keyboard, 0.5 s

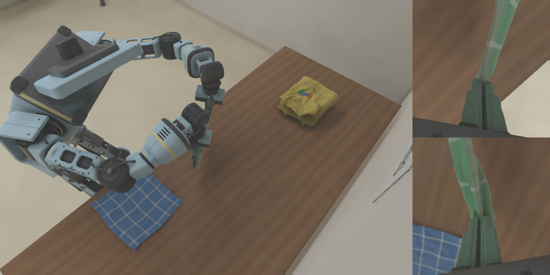R -4 943 659, 1 100 5, 98 0 -22, 2. L 45 944 860, -2 100 -6, -98 -1 21, 2. Base. Camera 1903, 3 79 61, 100 -4 0

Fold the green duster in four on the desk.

R> x2 L> s1 B 1 -1 -0.1
